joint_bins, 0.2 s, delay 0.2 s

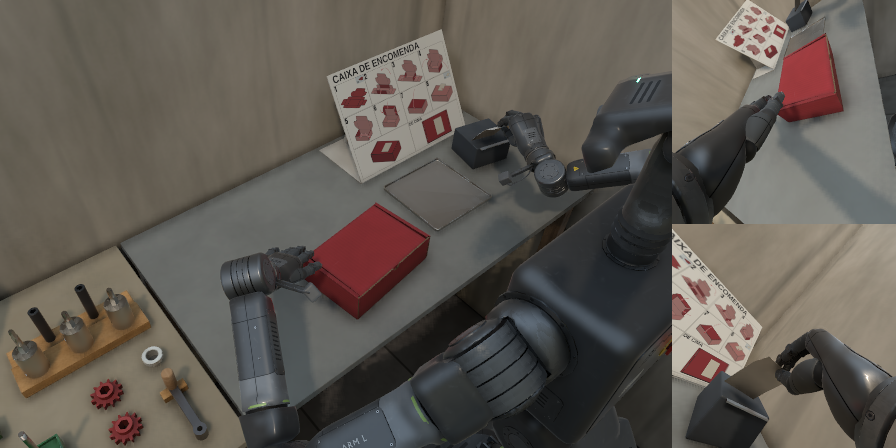R joints 27 75 -59 107 -46 -65 115, 510 -487 1006, 76 -44 -48, 48 -12 87, 0, tips 16 42 123, 25 51 125, 7 51 125, -10 43 56, -22 41 51. L joints 26 48 -17 108 76 -77 -28, 439 246 963, 4 -5 -100, -55 83 -6, 30, tips 55 -104 75, 26 -143 97, 4 -153 102, -18 -143 101, -40 -122 85. Torso joints 351. Base. Camera -142 593 1838, 55 -44 -71, -62 -78 0

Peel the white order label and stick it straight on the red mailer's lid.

128 128 128 128 128 128 127 0 128 128 128 128 128 128 128 128 128 128 128 128 128 129 127 128 128 128 128 128 128 128 80 128 128 128 128 128 128 128 128 128 128 128 128 128 128 128 128 128 128 128
